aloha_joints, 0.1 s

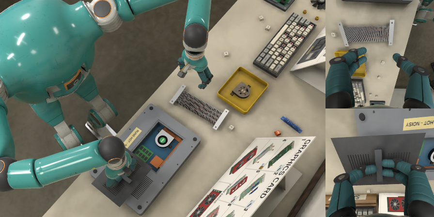R joints 126 49 -73 86 100 -97 -36, 556 -67 889, 1 0 -100, -19 98 0, 8, tips 0 -14 129, 12 11 130, -12 11 130. L joints 110 95 -54 112 108 -104 58, 456 326 935, 1 1 -100, -98 -18 -1, 60, tips 0 39 145, 12 -37 147, -12 -38 147. Torso joints 317. Base. Camera 947 -179 2123, -36 26 -90, 65 76 -3
[1.922, 1.657, -0.950, 1.956, 1.882, -1.813, 1.013, 0.47, 0.000, 0.039, 0.145, 0.012, -0.037, 0.147, -0.012, -0.038, 0.147, 2.204, 0.861, -1.274, 1.497, 1.739, -1.692, -0.625, 0.07, 0.000, -0.014, 0.129, 0.012, 0.011, 0.130, -0.012, 0.011, 0.130, 0.317, 0.000, 0.000, 0.000]

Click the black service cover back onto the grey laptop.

[1.922, 1.657, -0.951, 1.956, 1.882, -1.813, 1.013, 0.48, 0.000, 0.039, 0.145, 0.012, -0.038, 0.147, -0.012, -0.038, 0.147, 2.213, 0.797, -1.273, 1.468, 1.731, -1.691, -0.591, 0.00, 0.000, 0.004, 0.118, 0.012, -0.005, 0.119, -0.012, -0.007, 0.118, 0.317, 0.000, 0.000, 0.000]
